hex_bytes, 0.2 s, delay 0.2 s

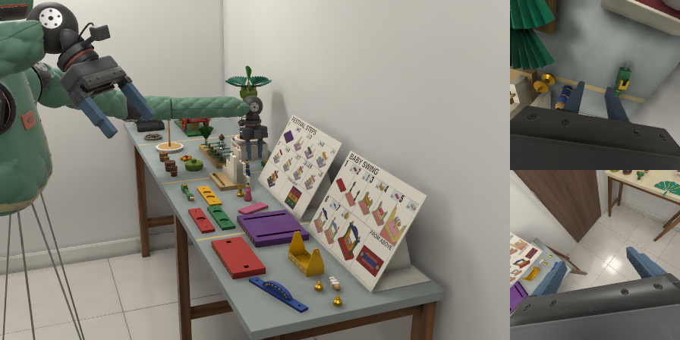R -220 273 1029, 63 73 -25, -37 0 -93, 110. L -3 804 2459, 4 99 -13, 92 1 39, 38. Base. Camera 867, 0 33 94, 100 0 0

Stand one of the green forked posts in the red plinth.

8018068088008008000008708FC8547E38887B3A6A800800800
